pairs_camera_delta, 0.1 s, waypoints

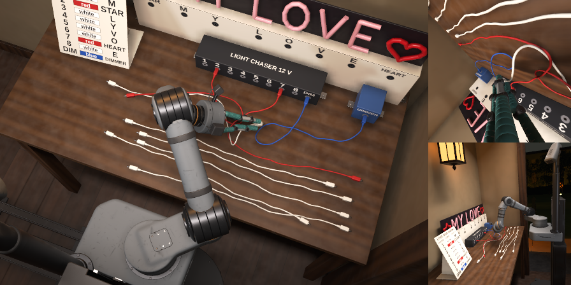R 128 -62 1567, 86 8 50, -49 36 79, 16. Base. Camera 1522, -1 -36 -93

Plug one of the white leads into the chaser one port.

position x=-50 y=-37 z=+15 rotation rx=-0.2 ry=-6.4 rz=-15.5 grip=-7 | base forward=+0 left=+1 turn_left=+0.0
